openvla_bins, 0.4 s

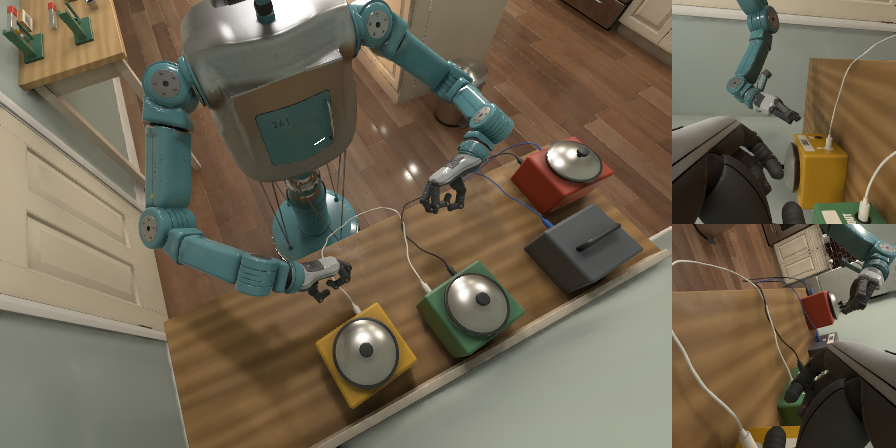R 2 155 719, 37 67 64, 79 -59 16, 16, tips 17 25 106, 17 69 107, 7 43 74. L 251 -23 716, 6 96 28, 94 -14 29, 15, tips 18 -26 106, 17 -69 107, 7 -43 74. Base. Camera 826, -5 -45 -89

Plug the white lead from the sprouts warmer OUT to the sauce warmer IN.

78 92 101 106 169 100 42 128 128 128 128 128 128 128 128 128 128 127 128 128 128 128 41 128 128 128 128 128 128 128 128 128 128 128 128
